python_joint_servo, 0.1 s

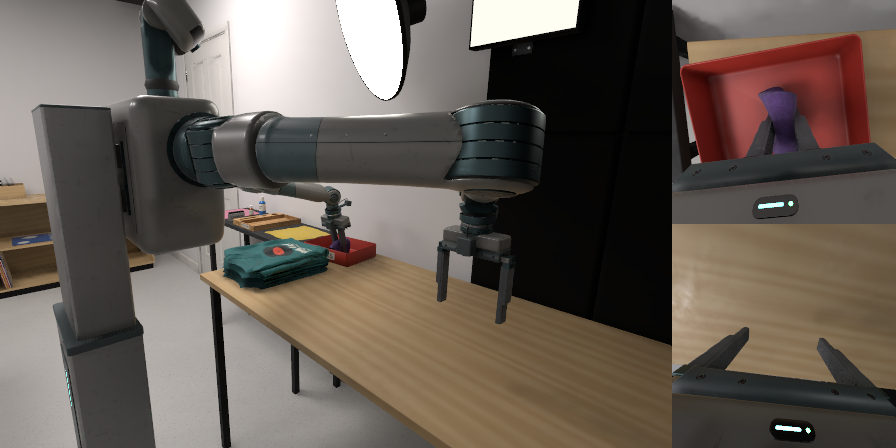R joints 100 74 -113 110 -92 77 -144, 502 -480 158, 0 0 -100, 0 -100 0, 128. L joints 72 24 -86 40 75 -62 24, 849 329 27, 26 3 -97, 10 -99 0, 30. Torso joints 753. Base. Camera -214 -867 512, 64 74 -22, 76 -65 0
right.servo_j([1.739, 1.298, -1.969, 1.928, -1.614, 1.335, -2.512])
right.gripper.move(0.128)
left.servo_j([1.262, 0.415, -1.494, 0.690, 1.316, -1.077, 0.427])
left.gripper.move(0.030)
torso.move(0.753)
base.move(0.000, 0.000, 0.000)

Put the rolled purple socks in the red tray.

left.servo_j([1.262, 0.412, -1.494, 0.684, 1.317, -1.078, 0.424])
left.gripper.move(0.070)
